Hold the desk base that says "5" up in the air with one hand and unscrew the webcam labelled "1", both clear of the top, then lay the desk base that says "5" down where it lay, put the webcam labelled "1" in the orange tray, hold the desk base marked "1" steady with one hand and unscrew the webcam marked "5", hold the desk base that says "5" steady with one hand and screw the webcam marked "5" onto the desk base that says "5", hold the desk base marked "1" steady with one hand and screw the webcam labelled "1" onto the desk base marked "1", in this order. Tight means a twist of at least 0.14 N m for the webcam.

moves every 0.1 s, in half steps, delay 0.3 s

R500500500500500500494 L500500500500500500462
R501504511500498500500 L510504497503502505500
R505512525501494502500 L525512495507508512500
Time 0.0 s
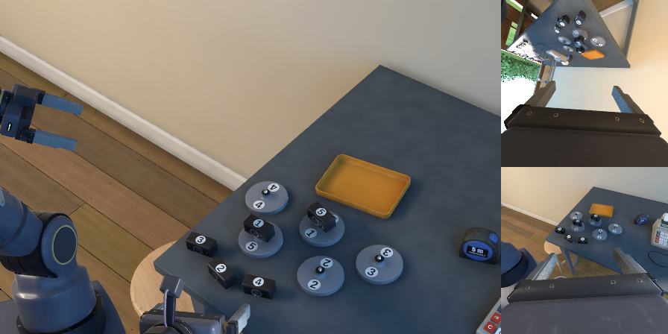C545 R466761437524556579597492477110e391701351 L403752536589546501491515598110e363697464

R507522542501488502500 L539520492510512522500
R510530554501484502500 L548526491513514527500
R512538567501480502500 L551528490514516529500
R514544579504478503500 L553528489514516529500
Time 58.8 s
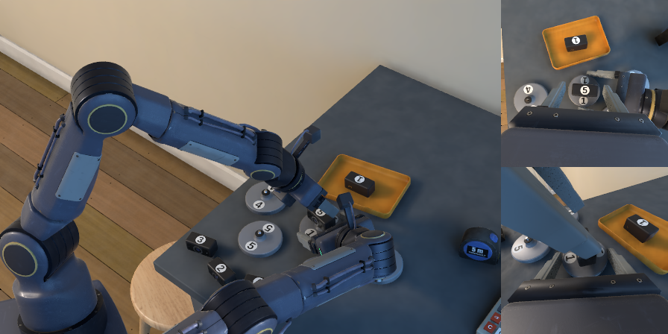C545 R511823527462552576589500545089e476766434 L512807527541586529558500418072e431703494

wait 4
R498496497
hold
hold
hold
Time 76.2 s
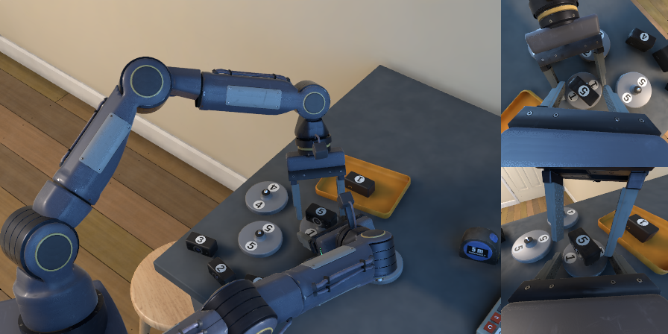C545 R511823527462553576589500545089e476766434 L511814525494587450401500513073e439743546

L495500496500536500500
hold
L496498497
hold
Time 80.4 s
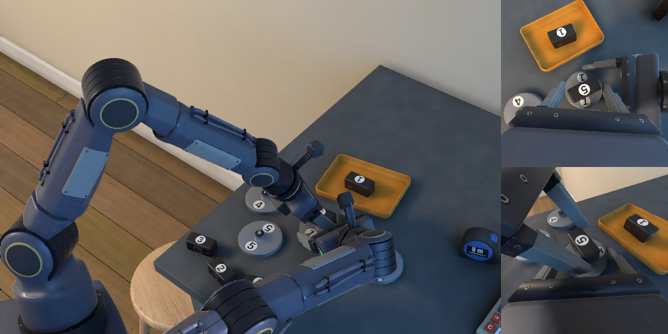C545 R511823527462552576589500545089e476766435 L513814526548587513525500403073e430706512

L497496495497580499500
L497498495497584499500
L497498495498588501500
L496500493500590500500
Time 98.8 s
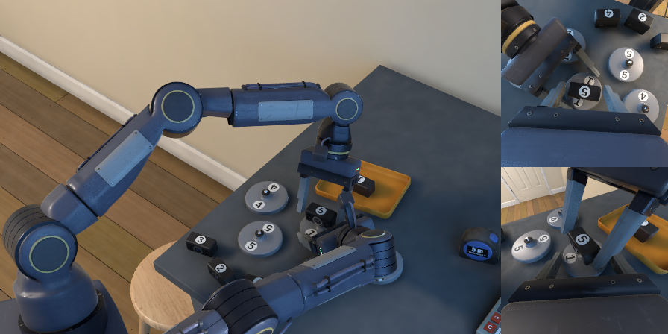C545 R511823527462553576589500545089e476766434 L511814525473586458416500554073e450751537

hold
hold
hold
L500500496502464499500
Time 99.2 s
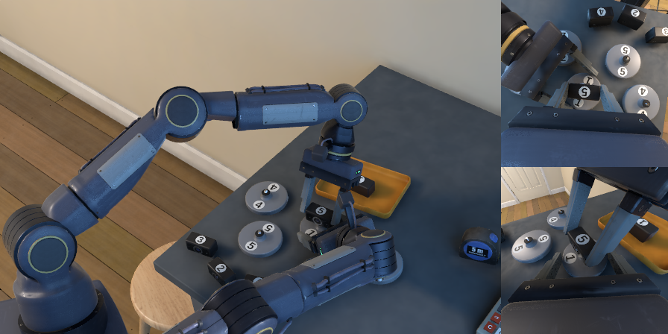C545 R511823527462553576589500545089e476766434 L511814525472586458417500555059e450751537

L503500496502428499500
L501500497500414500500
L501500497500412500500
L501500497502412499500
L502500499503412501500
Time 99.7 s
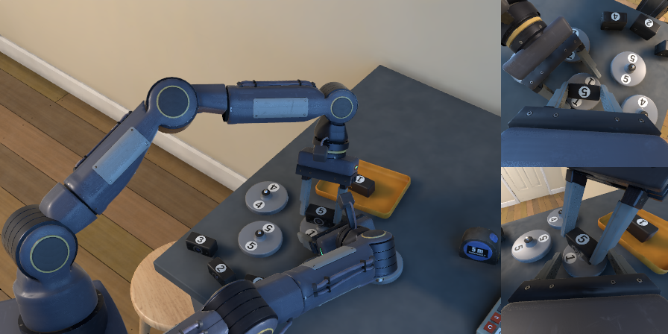C545 R511823527462553576589500545089e476766434 L511814525488586451403500525059e440744544

L500500500501414502500
L500500500501412502500
L498500501503414501500
L498500501503414501500
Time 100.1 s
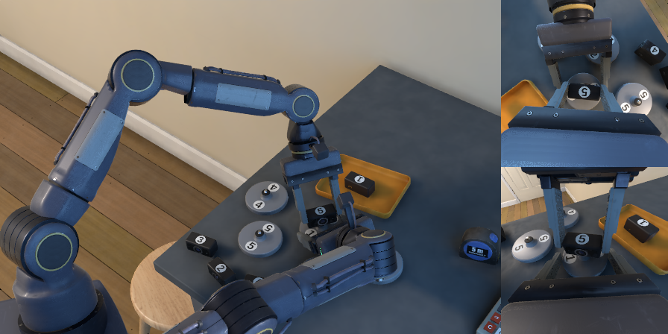C545 R511823527461552576589500545089e476766434 L512814525520586454408500460059e427730546

L498500501501414502500
L496500500501414502500
L496500500501420502500
L495500498499424503500
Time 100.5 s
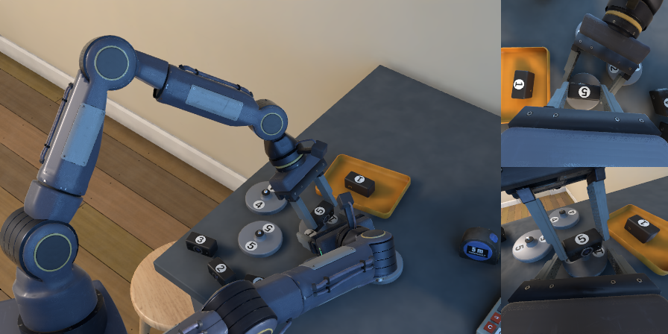C545 R511823527461552576589500545089e476766434 L513814525544586476452500412059e422716537

L495500498499426503500e544470379
L495500498499424503500
L495500498499420503500
L492500498502416503500
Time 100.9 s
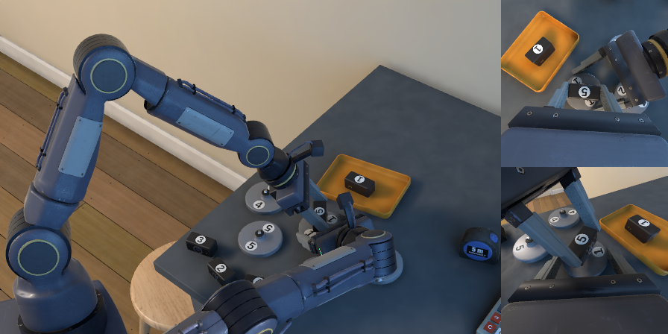C545 R511823526461552576589500546089e476766435 L513814526550586505510500400059e429707513

L494498497501422502500
L495496496501438502500
L495494496500460500500
L495492496498482501500
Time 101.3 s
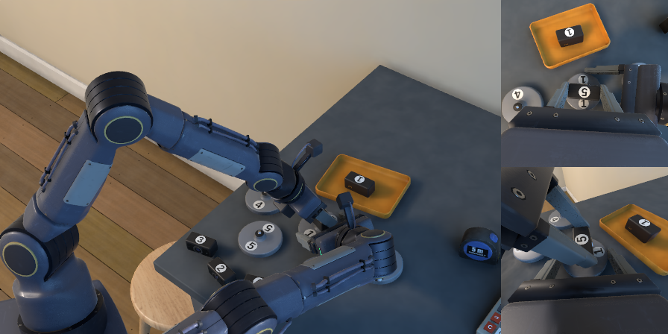C545 R511823526461552576589500546089e476766435 L512814527539586532564500423059e439709481

L494492494
hold
hold
hold
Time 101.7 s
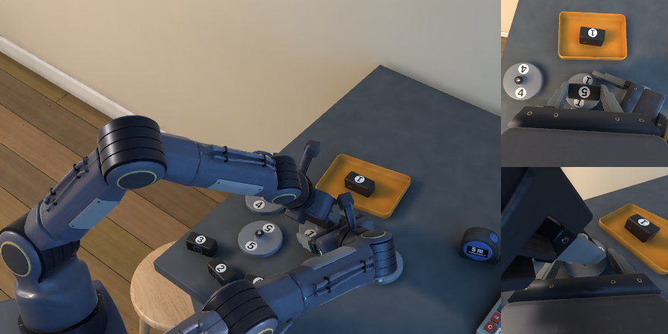C545 R511823526462552576589500545089e476766434 L512813527529587540581500442059e441712474

hold
hold
L499496498
L500496500
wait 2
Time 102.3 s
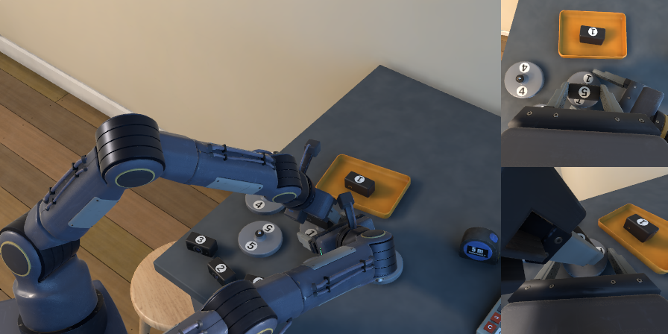C545 R511823527462552576589500545089e476766435 L512813527529587540581500441059e441712474

hold
R498498497500500500515
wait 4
R496498497
R496490497 L496490500
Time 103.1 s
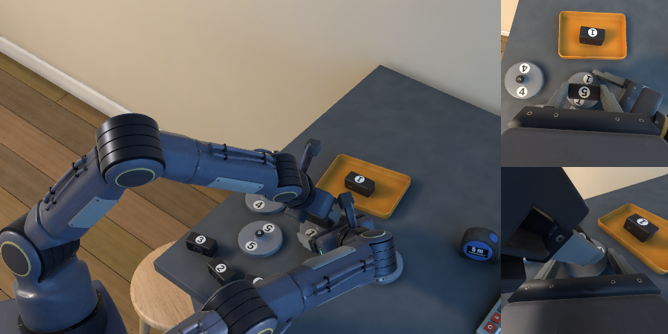C545 R511823526462553576589500545091e476766435 L512813527529587540581500441059e441712474

R496470497 L490476499502498499500
R486452496502498499500 L475466496502492499500
R467446494502490499500 L448468490500486500500
R444452490500482500500 L426472491500480500500
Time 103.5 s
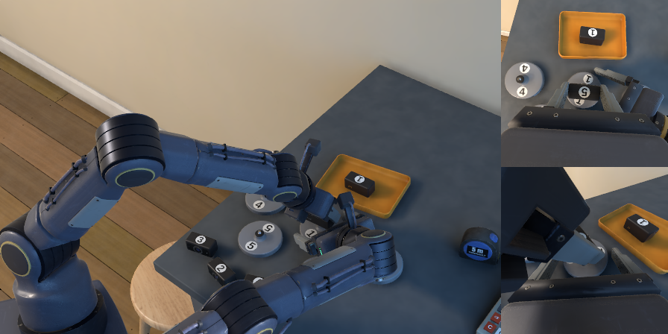C545 R511822526462552576589500545104e476763434 L512812527529587540581500442059e440711474

R420474485498474501500 L414474491500478500500e450474473
R411494484500472500500 L417476491501478502500
R416502485500472500500e482472508 L426478491501480502500
R430504486500476500500 L441480492500482500500
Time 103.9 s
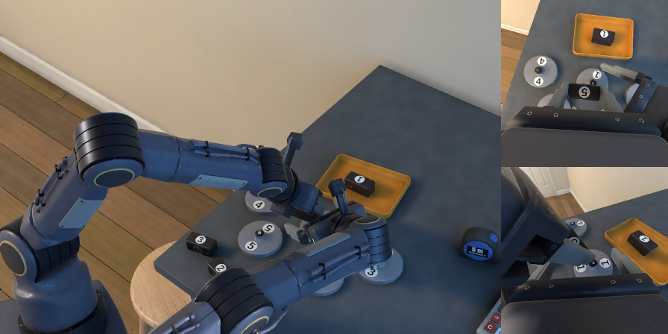C545 R503812525455552573585500553104e474752433 L500805526525586544587500451059e430705468

R441504489500480500500 L448484493500486500500
R456502490500486500500 L460488495501490502500
R468500493500490500500 L472490495501492502500
R481500495500494500500 L482494496
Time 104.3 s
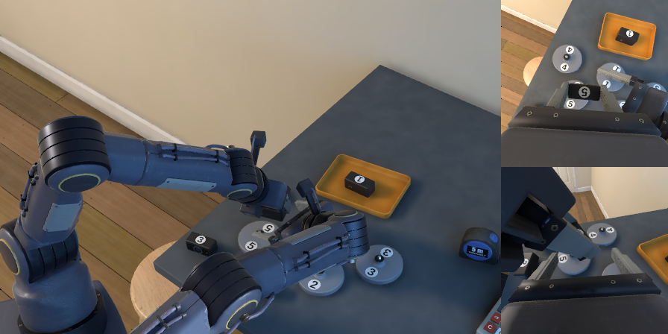C545 R486812522442552563574500568104e471747434 L485801524518587546593500464059e421701463

R491498496
L497498499
hold
hold
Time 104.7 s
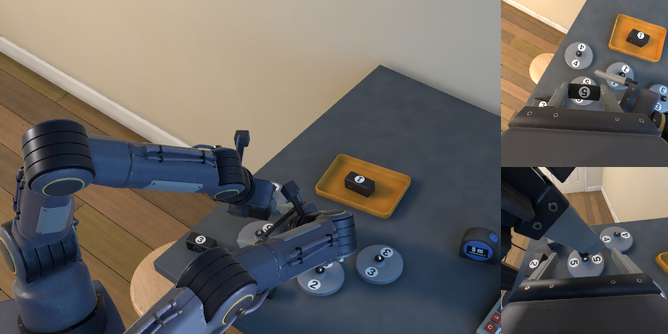C545 R481813521439552559569500572104e471745434 L480800523516587548595501468059e419701462

hold
hold
R498500501
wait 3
R497516502 L497510499
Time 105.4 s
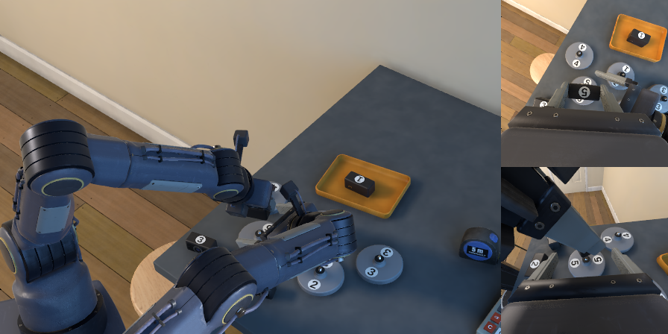C545 R481813521439552559569500572104e471746435 L480800524516587548595501468059e419701462

R494532506 L498522501
R496540505 L498526501
R497536502 L500522500
R497528499 L497516499
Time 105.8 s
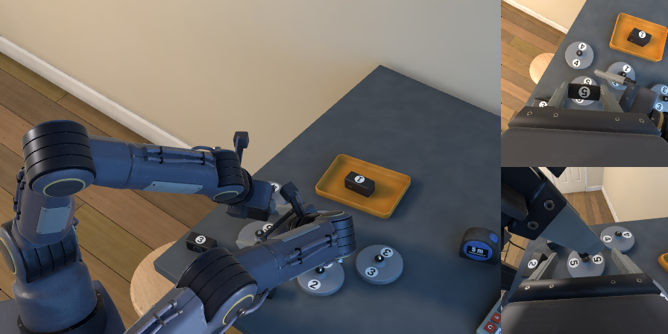C545 R480816522439552559569500572104e471748436 L480802524516587548595501468059e421702461

R497518499 L497510499
R499508498
hold
hold
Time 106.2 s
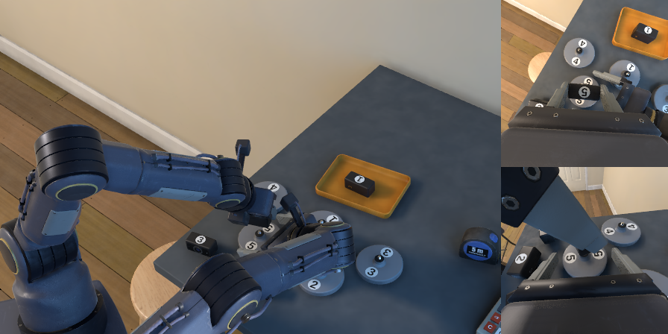C545 R480823523439552559569500572104e472752437 L480806524516587548595501468059e424703461

R497498499500500500469 L499498498
hold
hold
hold
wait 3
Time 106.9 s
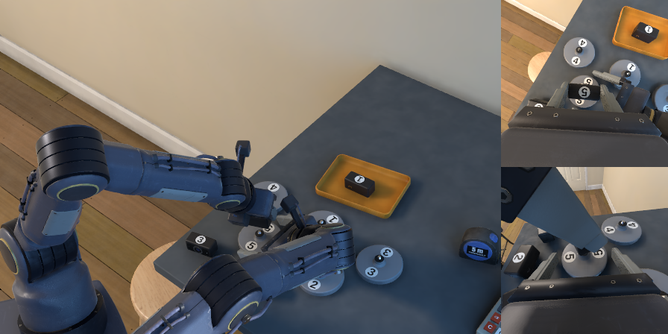C545 R480823523439552559569500572100e472753437 L480807524516587547595501468059e424703461

R499498498
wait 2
L499510498
L500522500
L500524500
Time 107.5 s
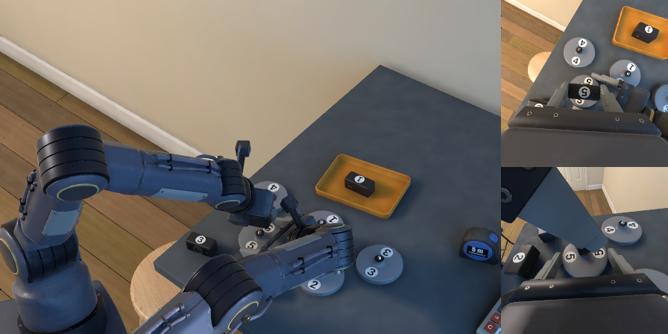C545 R480823523438552559569500572089e472753437 L480807524516587547595501468059e424703461

L499520498
L499518498
L497514499
L497510499
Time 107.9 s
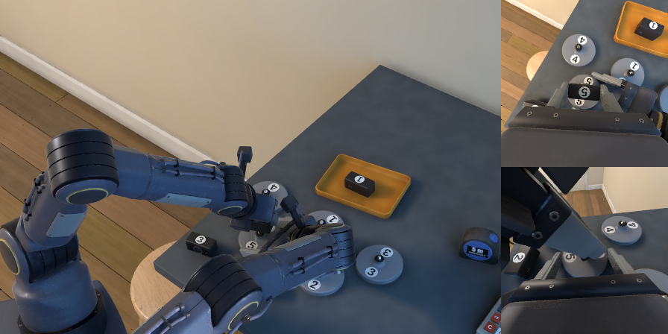C545 R480823523438552559569500572089e472753437 L481812524516587548595501468059e428706461

L499506498499506498500
L501502497499536498500
L503504496500570500500
L503504496500586500500
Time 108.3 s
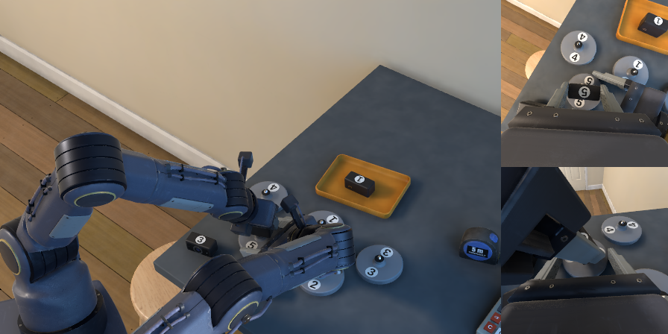C545 R480823523439552559569500572089e472753437 L481814524517587547594500466059e429707461

L502504495501586502500
L502504495499576503500
L499504494499566503500
L499506494501558502500
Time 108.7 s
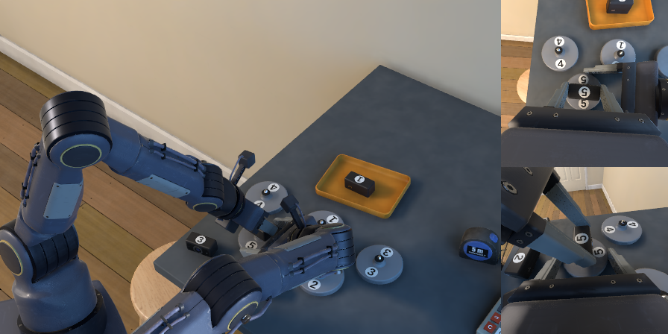C545 R480823523439552559569500572089e472753437 L482814524540586531562500421059e422698481

L499504494501550502500
L499504494501542502500
L499506494501538502500
L497506495501536502500
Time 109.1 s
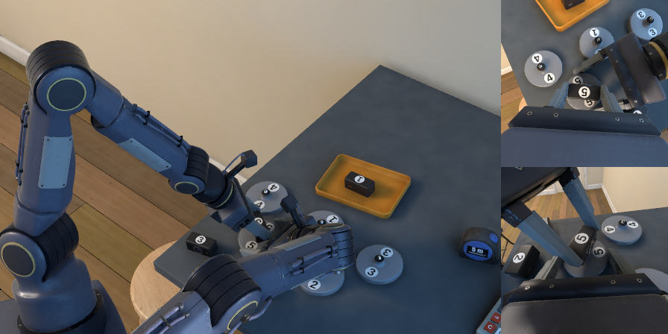C545 R480823523439553559569500572089e472753437 L482814523549586512523500403059e413697507

L497506495501536502500e474526572
L497506495501538502500
L497506495501540502500e481530561
L497506495501542502500
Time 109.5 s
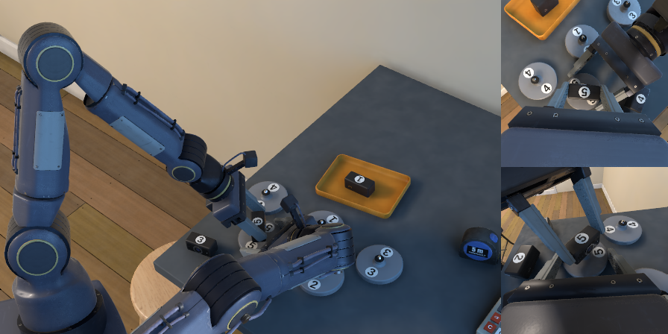C545 R480823523439553559569500572089e472753437 L482814522551586498496500400059e405701524

L497506495501544502500e490530547
L496506493501556502500
L495506491501572502500
L495506491501586502500e508558564
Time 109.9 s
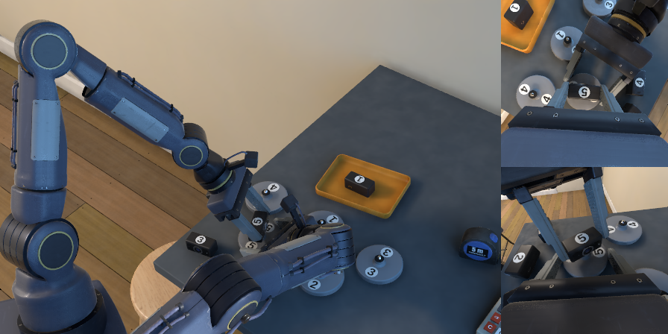C545 R480823523439553559569500572089e472753437 L482814522548586483466500406059e399707536

L495504491500590500500
L495504491500590500500
L493504492500588500500
L493504492500588500500
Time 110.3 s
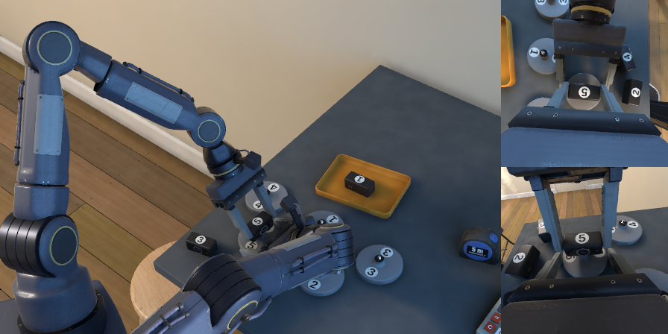C545 R480823523439553559569500572089e472752437 L481814521530586460419500441059e400718549

L492504493500588500500
L493504495500578500500
L494504494500560500500
L495502496500536500500
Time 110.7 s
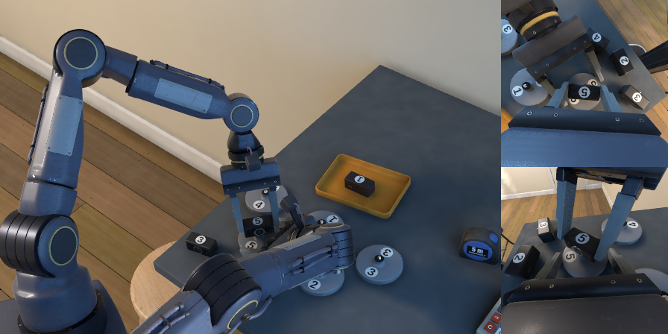C545 R480823523439553559569500572089e472752437 L480814521499587450400500502059e410730555

L497496495500516500500
L497494495
hold
R499498498500500500500 L497494495
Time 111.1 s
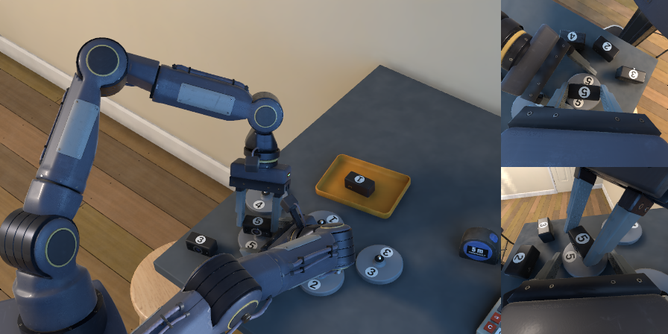C545 R480823523438552559569500572089e472752437 L480814521485587453405500531059e416734555

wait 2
L497494495
L497490495
L497488495
hold
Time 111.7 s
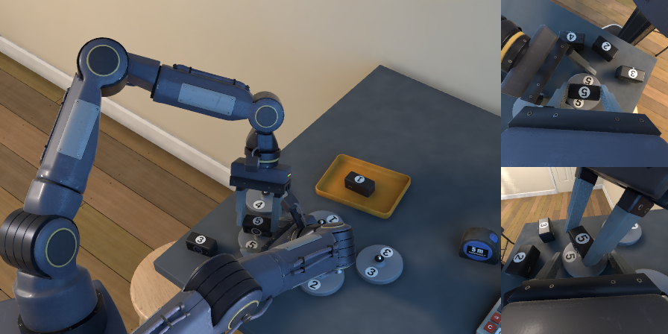C545 R480823523438552559569500573089e472752437 L480813521485587453405500532059e416734555

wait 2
L497496495
L497498495498500501515
L497498495
R499502498
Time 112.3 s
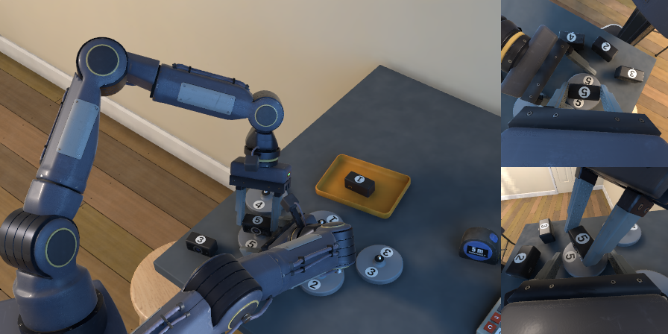C545 R480823523438552559569500573089e472752436 L480813521485587453405500531059e416733555

hold
L499498498500496500500
L501498497500464500500
L501494497500430500500
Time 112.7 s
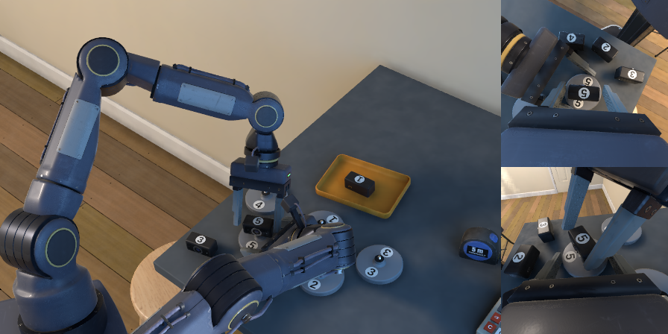C545 R480823523438552559569500572089e472753437 L479813520484587453405500531074e416734555

L500492500502414499500
L502494499501414497500
L503494501499412498500
L503494501500412500500
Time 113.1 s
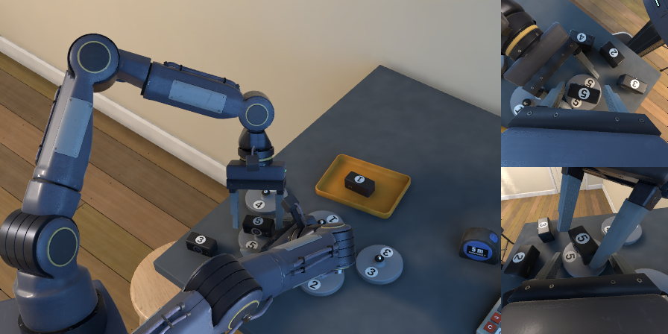C545 R480823523438552559569500572089e472753437 L480813520501587450400500497074e407726554

L503494501500414500500
L501496502500414500500
L501498502500420500500
L501500502502430499500
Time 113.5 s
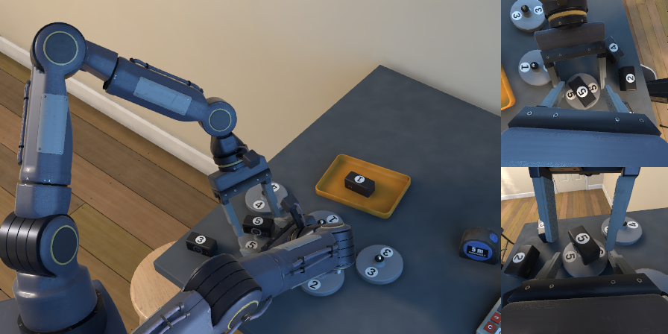C545 R480823523438552559569500572089e472753437 L481812521531587462422500437074e398714545

L499498503502440499500
L498496501500452500500
L500498500500464500500
L499500498500466500500
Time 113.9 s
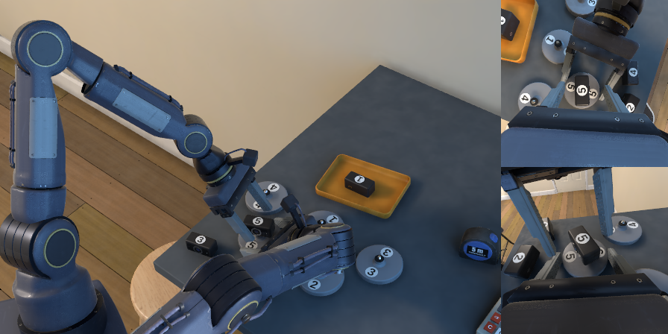C545 R480823523438552559569500572089e472753437 L481812521547587485469500405074e399704532

L497498499500466500500
L497498499500468500500
L500500500500468500500
L500500500500466500500
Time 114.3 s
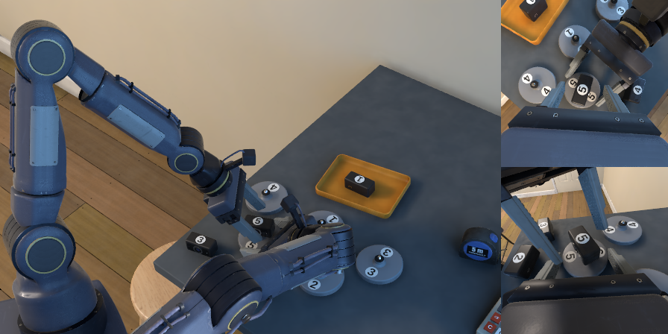C545 R480823523438552559569500572089e472753437 L481812522550587498497500400074e404699521

L498500501503464501500
L498498501503464501500
L498498501502464499500
L497502502500448500500
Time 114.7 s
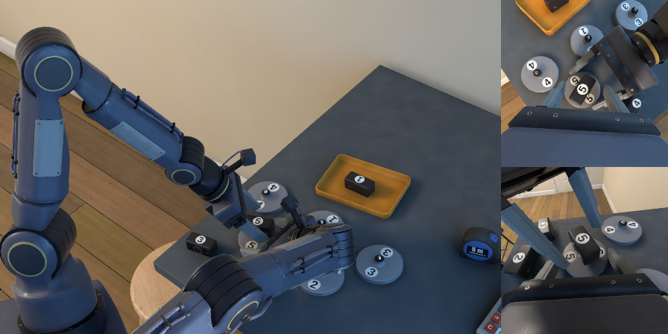C545 R480823523438552559569500572089e472753437 L481812522549587510522499402074e411696505

L497504502500428500500
L498502501502416499500e552536356
L498502501502414499500
L496502500502426499500
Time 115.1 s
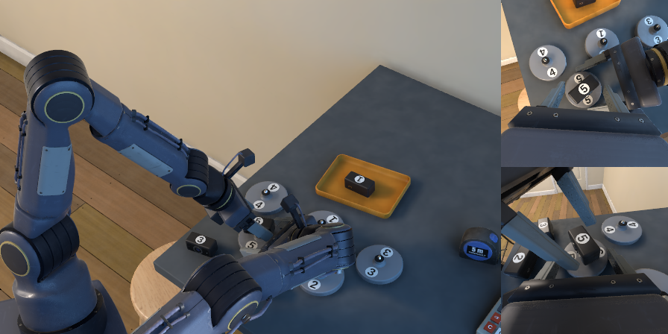C545 R480823523438552559569500572089e472753437 L481813523542587527555500416074e420697482

L495502498500444500473
L496502500500468500500
hold
L499498498
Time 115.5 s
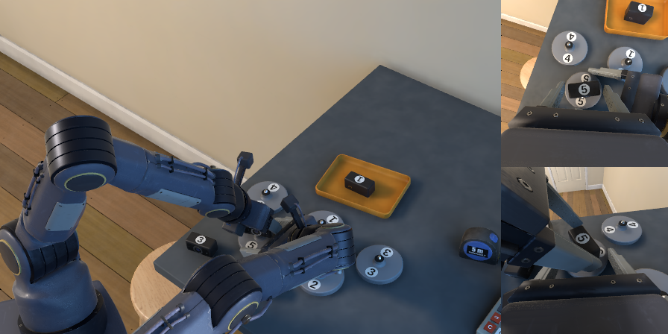C545 R480823523438552559569500572089e472753437 L481814523521586546591500459074e428706461

hold
hold
hold
hold
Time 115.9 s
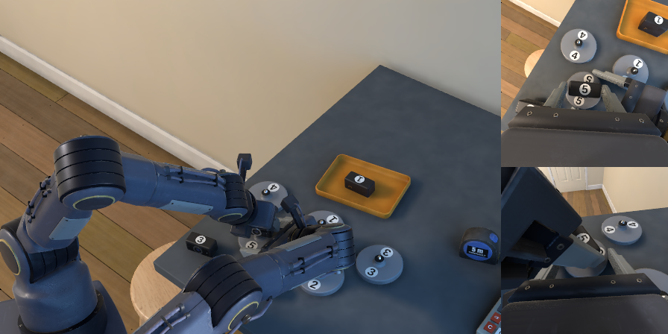C545 R480823523438552559569500572089e472753437 L481814523516587547595500468060e429707460

L499498498500536500500
L501500497500574500500
L499500498500588500500
L499500498501588502500
L499502498499574503500
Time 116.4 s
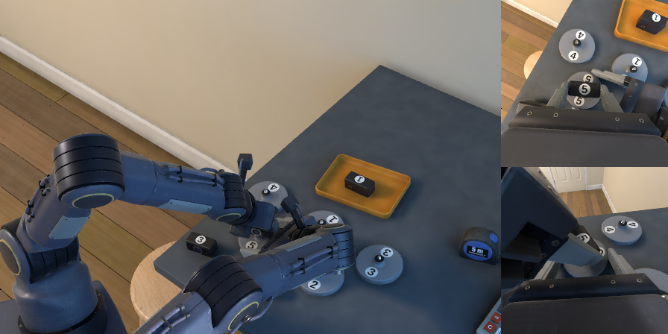C545 R480823522438552559569500572089e472753437 L481814523524586544588500452059e426703467

L498502497498564501500
L498502497500558500500
L498502497500546500500
L498502497500538500500
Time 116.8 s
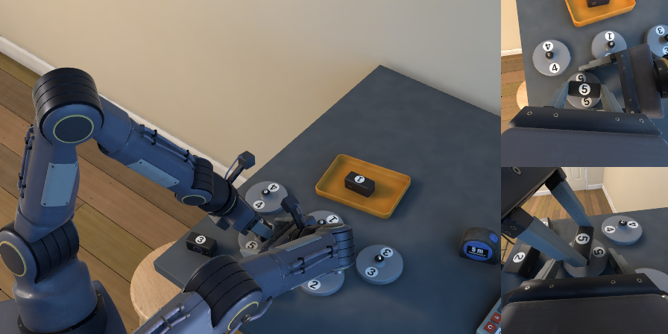C545 R480823523438552559569500572089e472753437 L481814523545587522545500411059e417696496

L498502497501534502500
L498502497501532502500
L498502497500532500500e475522567
L498502497501536502500
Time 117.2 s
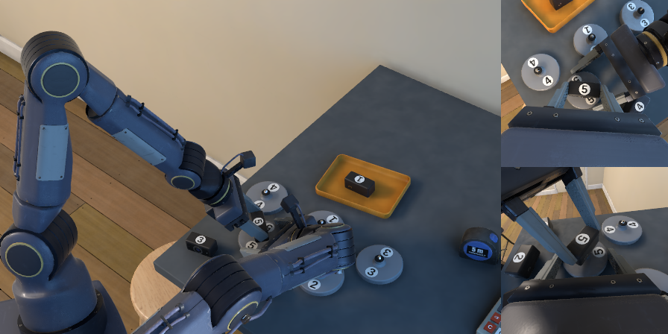C545 R480823523438552559569500572089e472753437 L481814523550586506513500401059e408698516

L498502497501538502500
L498502497500540500500e481530556
L497502495498542501500
L497502495501550502500
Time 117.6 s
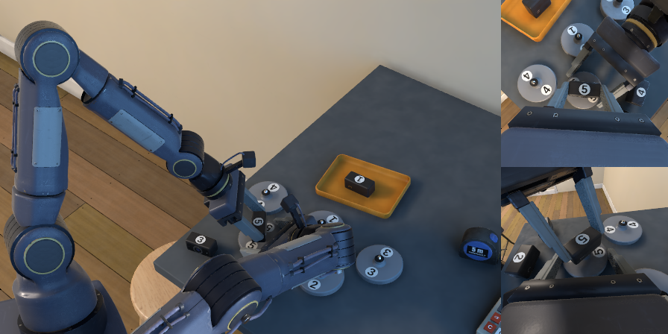C545 R480823523438552559569500572089e472753437 L481814522550587494487501401059e401703530

L497502495501568502500e496544558
L496502493500582500500
L496502493500588500500
L496502493500588500500
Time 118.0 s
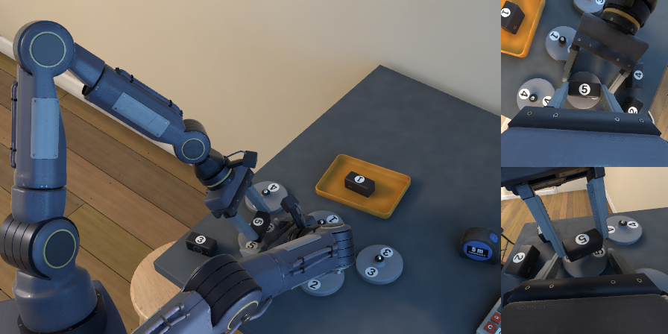C545 R480823523438552559569500572089e472753437 L481814522545587477453501412059e398711542

L496502493500590500500
L496502493500588500500
L494502494500590500500
L495502496500582500500
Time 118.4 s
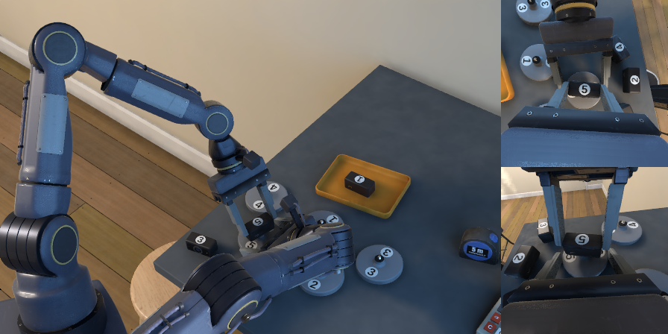C545 R480823523439552559569500572089e472752437 L481814522522587455410500457059e402723553

L495502496500564500500
L497502495500542500515
L497502495500520500500
hold
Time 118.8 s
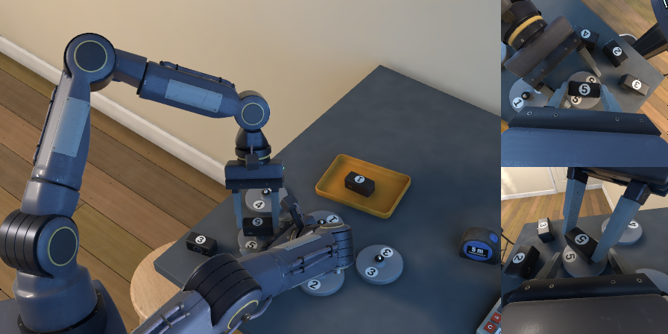C545 R480823523438552559569500572089e472752437 L480814522491587451402500519059e414733556

L498502497500500500500
L498498497501486502500
L500494496500452500500
L501492497500424500500
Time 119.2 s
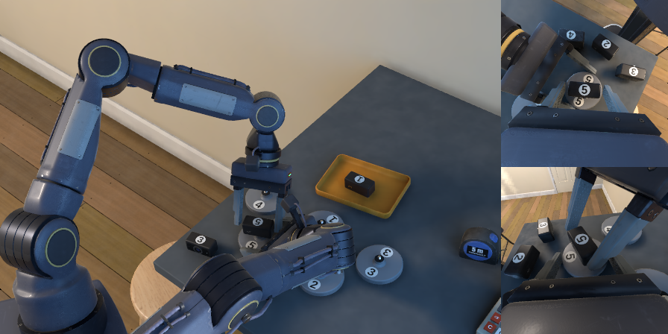C545 R480823523438552559569500572089e472753437 L480814521484587452405501532074e416735556

L502492499500412500500
L503492498500410500500
L502492499502412499500
L500494500502412499500
